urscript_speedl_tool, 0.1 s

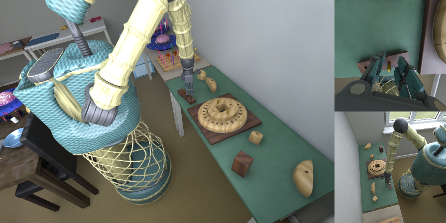R 46 726 903, 0 100 0, 1 0 -100, 34. Base. Camera 803, -11 71 70, 99 15 0

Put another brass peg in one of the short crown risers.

speedl(in_tool([0.001, 0.000, 0.028, 0.00, 0.00, 0.00]), a=5)
rq_move(178)
set_base([0.000, 0.000, 0.00])
